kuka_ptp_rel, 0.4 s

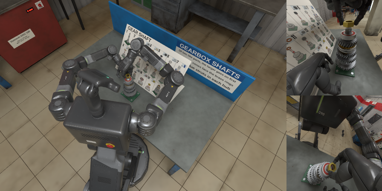R joints 87 23 -63 91 119 -100 -64, 389 -37 1023, 0 -1 -100, -76 65 0, 14, tips 15 27 124, 15 67 125, 7 45 63, -10 42 56, -22 42 50. L joints 83 20 -88 63 128 -80 -44, 463 21 876, -51 0 -86, 1 100 0, 39, tips 16 -10 115, 15 -84 116, 6 -44 74, -10 -40 66, -22 -39 60. Torso joints 255. Base. Camera -265 -270 1924, 50 10 -86, 18 -98 -1

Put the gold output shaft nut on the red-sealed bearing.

R: PTP_REL {A1 -0.93, A2 0.24, A3 -0.05, A4 0.57, A5 -0.71, A6 0.34, A7 -0.23}
R: GRIP(0.0)
L: GRIP(39.4)
